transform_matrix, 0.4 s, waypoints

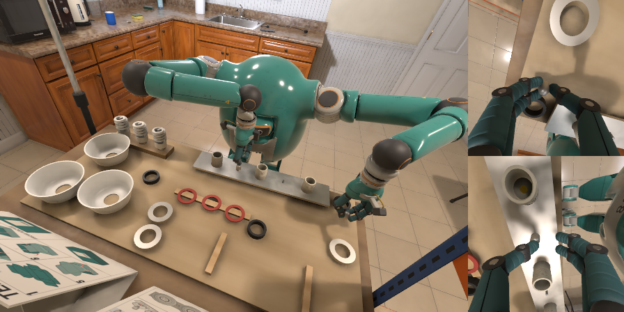R 295 7 951, -7 0 -100, -100 3 7, 25, tips 0 -20 143, 12 23 147, -12 23 147. L 373 363 936, -2 0 -100, 33 -94 0, 8, tips 0 12 145, 12 -13 146, -12 -13 146. Base. Camera 864 140 1462, -73 -20 -65, -35 93 9
right matrix: -0.035 -0.997 -0.068 0.295 -0.999 0.035 0.003 0.007 0.000 0.068 -0.998 0.951; gripper: 0.025; thumb: 0.000 -0.020 0.143; index: 0.012 0.023 0.147; middle: -0.012 0.023 0.147
left matrix: 0.945 0.328 -0.016 0.373 0.328 -0.945 -0.004 0.363 -0.017 -0.001 -1.000 0.936; gripper: 0.008; thumb: 0.000 0.012 0.145; index: 0.012 -0.013 0.146; middle: -0.012 -0.013 0.146
base: 0.000 0.000 0.000

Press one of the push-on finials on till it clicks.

right gripper: 0.034; thumb: 0.000 -0.029 0.148; middle: -0.012 0.022 0.147
left matrix: 0.945 0.328 -0.016 0.374 0.328 -0.945 -0.005 0.363 -0.017 -0.001 -1.000 0.936; gripper: 0.000; thumb: 0.000 0.005 0.142; index: 0.012 -0.008 0.144; middle: -0.012 -0.006 0.144
